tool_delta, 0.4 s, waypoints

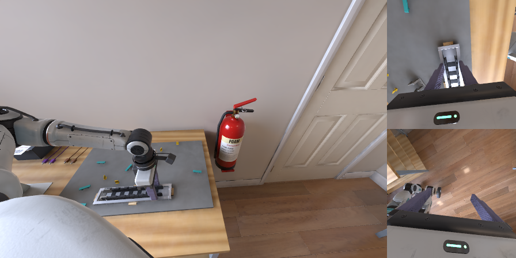R 463 266 -53, 0 100 0, 85 0 -52, 128. L -153 524 289, 0 100 0, 7 0 -100, 48. Base. Head 31 37. Camera 560, 0 60 80, 100 0 0

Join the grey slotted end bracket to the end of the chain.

R500500500 L497495470500500507500 B500500500
